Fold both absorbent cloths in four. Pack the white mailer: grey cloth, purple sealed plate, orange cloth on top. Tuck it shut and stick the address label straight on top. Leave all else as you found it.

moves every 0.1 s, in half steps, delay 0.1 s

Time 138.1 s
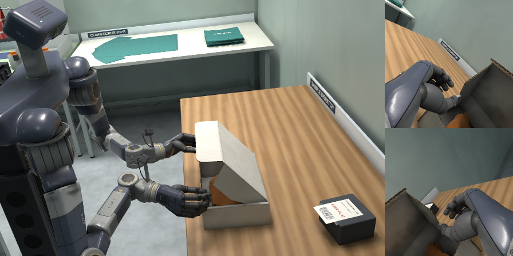C528 R489679485593523528531488406018t515530624i521563625m504563625r488564621l473566609e411681424 L488679554594523477474512404019t515470624i521436626m504436625r488437622l473434609e390686602

R496496496499498501500t500493500i500507500m500507500r500507500l500507500e469508503 L496496507503502503500t500501500i500499500m500499500r500498500l500499500
R487488482493492507500t500486500i500514500m500514500r500514500l500513500e477486472 L491490525510508510500e491480537
R480480466487486513500i500513500m500513500r500511500e489462441 L489482540518516518500r500499500
R480478460484484516500r500507500l500507500 L490480547523518523500
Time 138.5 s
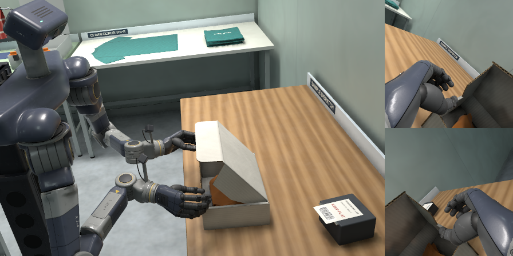C528 R487677481590529532537485408042t515519624i521576625m504575625r488576621l473577609e404679419 L486677559591532473467517407020t515471624i521435626m504436625r488435622l473434609e389682610

R483478460486484517500l500503500 L493480549521518524500
R485478462486484517500 L496480549521518524500
R486476463486484517500 L500478548523520523500
R490470467486484517500 L506478545523520523500
